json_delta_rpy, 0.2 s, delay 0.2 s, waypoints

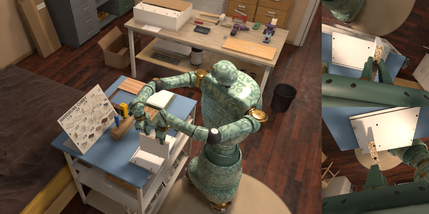R 593 -135 262, -16 25 -95, -86 -51 1, 0. L 540 -51 228, 1 0 -100, 87 50 1, 15. Base. Camera 1190 836 1562, -42 -59 -69, -81 58 0

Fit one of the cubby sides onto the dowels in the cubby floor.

{"right": {"position": {"x": -1.0, "y": -0.4, "z": 0.5}, "rotation": {"roll": -0.1, "pitch": -0.1, "yaw": -0.3}}, "left": {"position": {"x": -2.0, "y": -0.2, "z": 1.5}, "rotation": {"roll": -0.4, "pitch": -0.5, "yaw": -0.2}, "grip": 0.00}, "base": {"forward": 27.1, "left": 10.6, "turn_left": -1.3}}
